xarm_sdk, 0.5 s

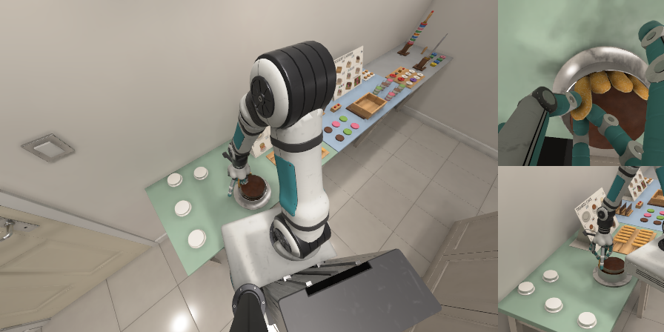R 406 88 134, 3 4 -100, -46 -89 -5, 9, tips 0 -13 147, 90 -29 145, 7 10 146, -8 10 146, -90 -29 145. Base. Camera 8 166 888, 51 -17 -84, -31 -95 0
arm.set_servo_cartesian([405.6, 87.6, 133.9, -177.1, -0.3, -27.4])
arm.set_gripper_position(50)
arm.move_thumb(0.0, -12.9, 146.6)
arm.move_index(89.6, -29.1, 144.6)
arm.move_middle(7.1, 9.7, 146.1)
arm.move_ring(-7.5, 10.4, 146.5)
arm.move_little(-89.6, -29.2, 145.1)
base.move(0.0, 0.0, 0.0)

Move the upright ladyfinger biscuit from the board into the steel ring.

arm.set_servo_cartesian([406.6, 86.6, 101.7, -176.6, -0.3, -27.4])
arm.set_gripper_position(0)
arm.move_thumb(0.0, -4.5, 141.8)
arm.move_index(89.4, -29.1, 144.7)
arm.move_middle(4.7, 2.8, 142.3)
arm.move_ring(-4.6, 4.5, 143.1)
arm.move_little(-89.3, -29.0, 145.3)
base.move(0.0, 0.1, 0.0)
